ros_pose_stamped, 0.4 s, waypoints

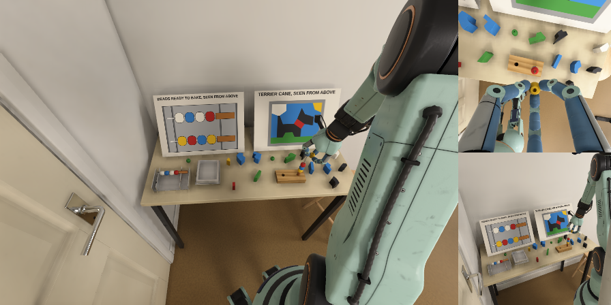R 312 -338 954, 25 -7 -97, -69 -71 -13, 16, tips 0 -17 147, 14 8 147, -13 7 145. Base. Camera 42 173 1519, 58 -31 -75, -47 -88 0
pose: {position: {x: 0.3124, y: -0.3384, z: 0.9540}, orientation: {x: -0.917, y: 0.377, z: -0.131, w: 0.016}}
gripper: {position: 0.0159}
thumb: {thumb_x: 0.0000, thumb_y: -0.0166, thumb_z: 0.1466}
index: {index_x: 0.0143, index_y: 0.0083, index_z: 0.1470}
middle: {middle_x: -0.0127, middle_y: 0.0075, middle_z: 0.1450}
base: {forward: 0.0000, left: 0.0000, turn_left: 0.000}

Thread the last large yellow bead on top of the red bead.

pose: {position: {x: 0.3306, y: -0.3436, z: 0.9325}, orientation: {x: -0.917, y: 0.377, z: -0.130, w: 0.016}}
gripper: {position: 0.0005}
thumb: {thumb_x: 0.0000, thumb_y: -0.0095, thumb_z: 0.1436}
index: {index_x: 0.0071, index_y: 0.0016, index_z: 0.1430}
middle: {middle_x: -0.0076, middle_y: 0.0043, middle_z: 0.1422}
base: {forward: -0.0002, left: -0.0001, turn_left: 0.000}
